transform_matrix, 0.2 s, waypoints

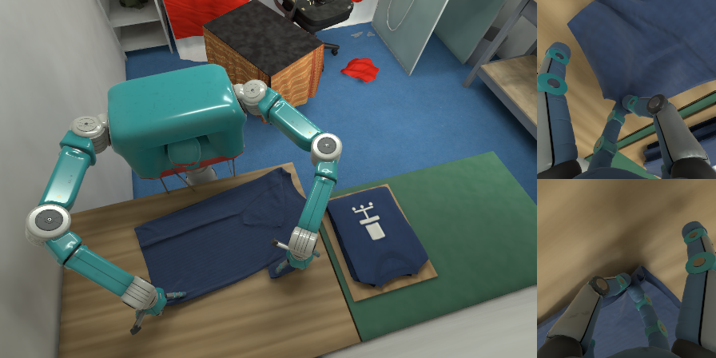R 550 -219 40, 2 -1 -100, -99 -16 -2, 0, tips 0 -3 123, 75 0 122, 0 11 123, -81 0 120. L 568 261 92, 3 1 -100, -100 -6 -3, 0, tips 0 3 121, 76 0 122, 0 -5 127, -75 0 122. Base. Camera 797 81 1132, -48 15 -86, 31 95 0
right matrix: 0.159 -0.987 0.018 0.550 -0.987 -0.159 -0.013 -0.219 0.016 -0.015 -1.000 0.040; gripper: 0.000; thumb: 0.000 -0.003 0.123; index: 0.075 0.000 0.122; middle: 0.000 0.011 0.123; ring: -0.081 0.000 0.120
left matrix: 0.061 -0.998 0.025 0.568 -0.998 -0.061 0.011 0.261 -0.009 -0.026 -1.000 0.092; gripper: 0.000; thumb: 0.000 0.003 0.121; index: 0.076 0.000 0.122; middle: 0.000 -0.005 0.127; ring: -0.075 0.000 0.122
base: 0.000 0.000 0.000

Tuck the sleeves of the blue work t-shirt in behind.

right matrix: 0.159 -0.987 0.032 0.542 -0.987 -0.160 -0.011 -0.219 0.016 -0.029 -0.999 0.047; thumb: 0.000 0.027 0.095; middle: 0.000 -0.031 0.082; ring: -0.085 0.000 0.117
left matrix: 0.066 -0.997 0.040 0.545 -0.998 -0.065 0.014 0.258 -0.011 -0.041 -0.999 0.111; thumb: 0.000 -0.024 0.096; middle: 0.000 0.042 0.074
